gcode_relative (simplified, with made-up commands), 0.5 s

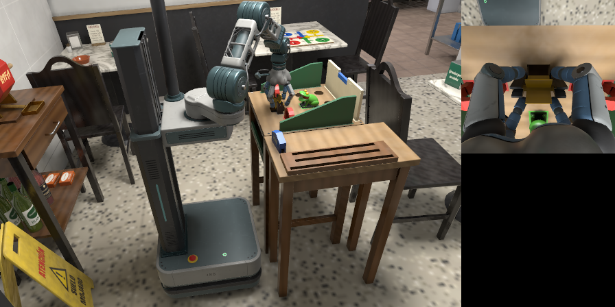R 415 209 47, 0 0 -100, 70 71 0, 74, tips 0 -47 157, 46 0 157, 0 47 157, -46 0 157. Base. Camera 71 -1176 761, 6 81 -58, 99 -12 -6

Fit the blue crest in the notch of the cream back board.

G91 G1 X-5.0 Y-20.2 Z49.4 A-0.3 B-0.8 C0.2 S74.9
